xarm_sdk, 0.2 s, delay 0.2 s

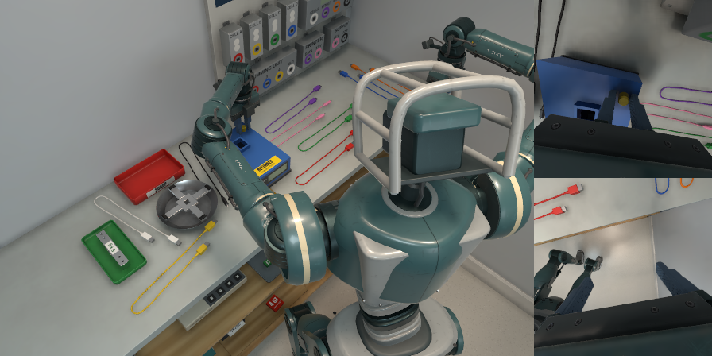R 463 -342 209, -1 0 -100, 50 -87 0, 110. L 616 216 85, 0 0 -100, 49 -87 0, 25. Base. Camera -384 357 1003, 64 -14 -76, -23 -97 -2
right.set_servo_cartesian([462.6, -342.1, 209.2, -179.9, 0.8, 29.8])
right.set_gripper_position(850)
left.set_servo_cartesian([616.5, 215.7, 85.0, 180.0, -0.1, 29.5])
left.set_gripper_position(190)
base.move(0.0, 0.0, 0.0)

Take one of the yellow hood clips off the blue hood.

right.set_servo_cartesian([462.6, -342.1, 209.3, -179.9, 0.8, 29.8])
left.set_servo_cartesian([616.9, 216.0, 90.0, 180.0, -0.1, 29.5])
left.set_gripper_position(1)
base.move(0.1, 0.2, 0.0)
